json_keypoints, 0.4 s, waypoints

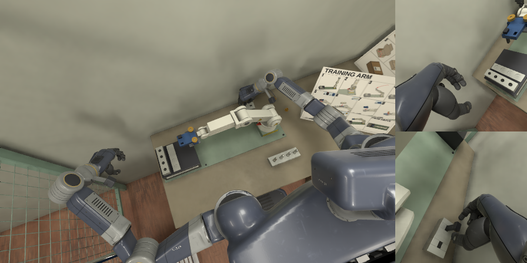R 607 -97 80, 14 -2 -99, 15 99 0, 17, tips 15 24 124, 15 69 126, 6 43 74, -10 40 66, -22 39 59. L 405 560 360, 0 -1 -100, -91 42 0, 34, tips 15 -22 124, 24 -71 125, 6 -71 125, -10 -40 66, -21 -39 60. Base. Camera 98 245 1065, 41 -3 -91, -34 -93 -13
{"right": {"points": [590.2, -94.7, 199.3, 603.8, -115.8, 80.5, 609.4, -79.0, 80.5], "thumb": [15.1, 24.2, 124.3], "index": [15.1, 69.5, 125.6], "middle": [6.2, 43.3, 73.8], "ring": [-9.7, 40.3, 65.8], "little": [-21.6, 38.8, 59.5]}, "left": {"points": [404.4, 560.5, 480.2, 380.2, 571.2, 360.1, 428.8, 548.5, 360.3], "thumb": [15.5, -22.3, 124.5], "index": [23.7, -71.0, 125.2], "middle": [6.1, -71.0, 125.0], "ring": [-9.7, -40.4, 66.1], "little": [-21.0, -39.3, 59.6]}, "base": [0.0, 0.0, 0.000]}

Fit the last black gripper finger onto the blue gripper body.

{"right": {"points": [590.0, -94.5, 198.7, 604.2, -112.0, 79.9, 608.7, -82.5, 79.8], "thumb": [15.1, 29.2, 124.3], "index": [15.1, 63.5, 125.6], "middle": [6.3, 43.4, 73.9], "ring": [-9.7, 40.4, 65.6], "little": [-21.0, 38.8, 58.9]}, "left": {"points": [404.3, 560.4, 480.3, 380.0, 571.1, 360.2, 428.9, 548.3, 360.4], "thumb": [15.3, -22.2, 124.1], "middle": [6.1, -70.5, 124.9], "ring": [-9.8, -40.4, 66.1], "little": [-20.8, -39.3, 59.7]}, "base": [0.0, 0.1, 0.000]}
